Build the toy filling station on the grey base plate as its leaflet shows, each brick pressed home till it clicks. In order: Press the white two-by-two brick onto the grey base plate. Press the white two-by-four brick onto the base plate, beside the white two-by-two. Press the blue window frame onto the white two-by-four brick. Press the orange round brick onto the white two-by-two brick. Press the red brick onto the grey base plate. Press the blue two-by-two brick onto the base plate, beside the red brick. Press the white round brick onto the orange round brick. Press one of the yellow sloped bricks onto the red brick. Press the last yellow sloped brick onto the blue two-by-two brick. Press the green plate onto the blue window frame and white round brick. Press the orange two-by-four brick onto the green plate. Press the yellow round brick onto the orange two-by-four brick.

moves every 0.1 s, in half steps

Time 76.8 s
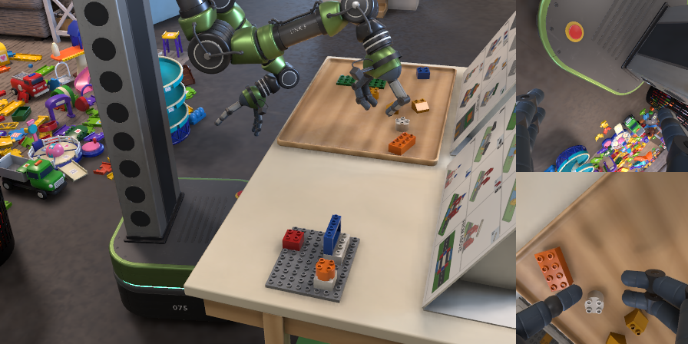C534 R560665554500600498435501576040t500471629i512528631m488528630e467632581 L468747690449586497420452464126t500575645i512426647m488426647e462636695

R582504646503454500500
R580506645501454498500
R582506643501454498500
R583508644503454500500
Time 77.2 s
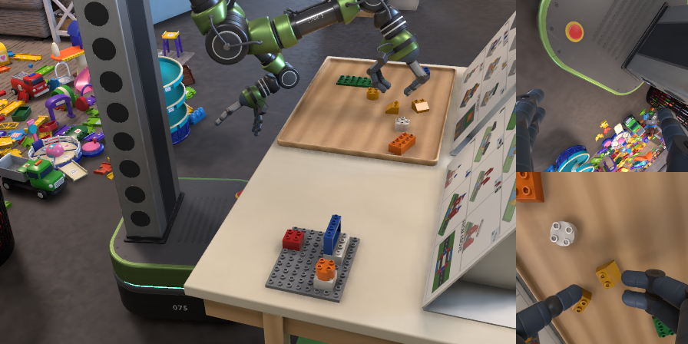C534 R574666578500600498418501557040t500471629i512528631m488528630e475629586 L468747690449586497420452464126t500575645i512426647m488426647e462636695

R583508644503454500500
R582510646503454500500
R582510643501456498500
R580512642501456498500
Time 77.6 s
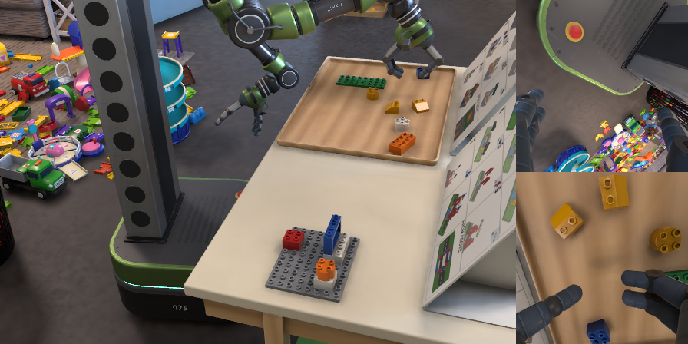C534 R588668602500600499406500534040t500471629i512528631m488528630e487622593 L468747690449586497420452464126t500575645i512426647m488426647e462636695

R576512634503458500500
R562510612503464500500
R548506584503472500500
R528506550
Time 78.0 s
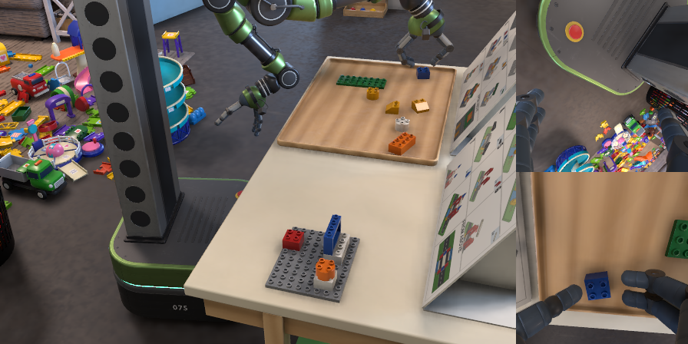C534 R599670622499600499401499513040t500471629i512528631m488528630e499612601 L468747690449586497420452464126t500575645i512426647m488426647e462636695

R514506522
R504506505
R498504499
hold
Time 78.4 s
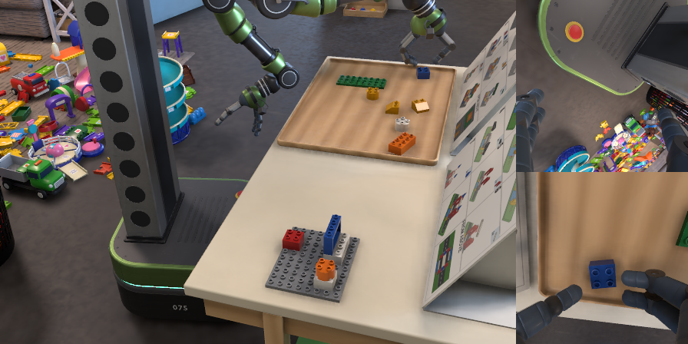C534 R601672625499600500400499510040t500471629i512528631m488528630e501610603 L468747690449586497420452464126t500575645i512426647m488426647e462636695

hold
R498500499
hold
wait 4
R498498496
